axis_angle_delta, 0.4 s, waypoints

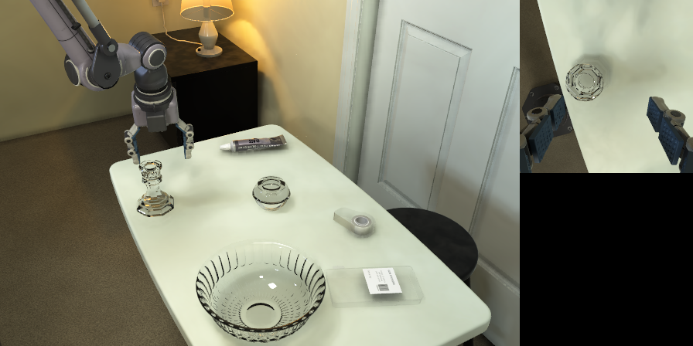R 408 170 801, 8 22 -97, 96 -29 1, 85. Camera 165 -710 1344, 39 74 -55, 89 -46 0

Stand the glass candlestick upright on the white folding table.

position: -0.9 0.0 0.0; rotation: -0.10 0.05 0.99 4.5
